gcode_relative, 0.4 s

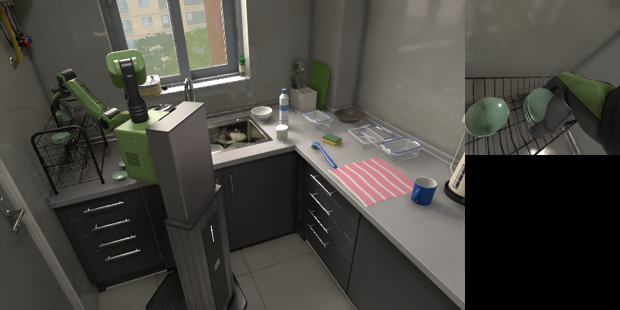R 724 -201 1173, 0 0 -100, 100 -9 0, 71, tips 15 4 125, 24 91 125, 6 89 125, -10 43 56. Base. Camera -670 765 1710, 38 -77 -51, -92 -39 -8

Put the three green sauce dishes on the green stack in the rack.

G91 G1 X0.0 Y0.0 Z0.0 A0.0 B0.0 C0.0 S57.0
M100 (base) -17.4 -0.1 0.7
